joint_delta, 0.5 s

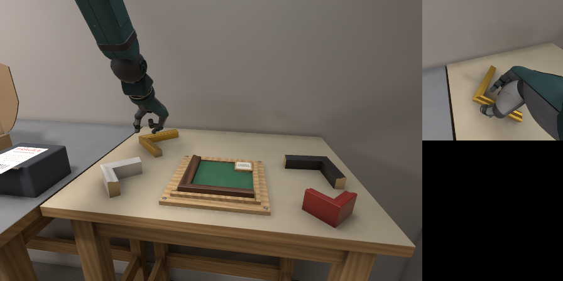R joints -5 55 93 -1 55, 697 96 57, 11 50 -86, 77 -58 -25, 23, tips 15 20 124, 15 73 125, 6 43 74. Torso joints 730. Camera 98 -302 296, 89 28 -36, 31 -95 2

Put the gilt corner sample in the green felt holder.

R499535485479500495t500505500i500496500m500500500
